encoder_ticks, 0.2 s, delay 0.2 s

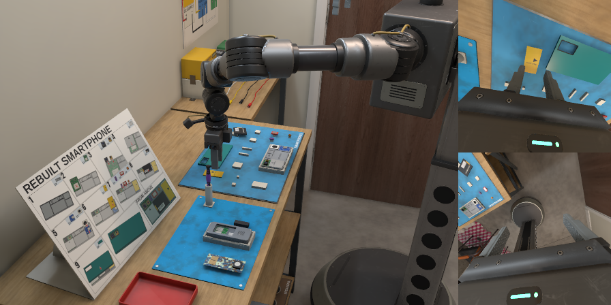R joints 170 16 -147 127 -31 49 -173, 375 -203 1235, 0 0 -100, 0 -100 0, 110. L joints 98 47 -124 95 -61 3 -24, 512 401 869, -1 0 -100, 33 -95 0, 39. Torso joints 758. Camera -197 1481 1644, 45 -74 -50, -85 -53 0
3978,2235,377,3487,1700,2609,85,110,3165,2587,632,3130,1350,2088,1772,39,758

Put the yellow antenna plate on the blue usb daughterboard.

3976,2235,376,3489,1700,2607,85,110,3160,2589,622,3104,1362,2092,1749,39,759
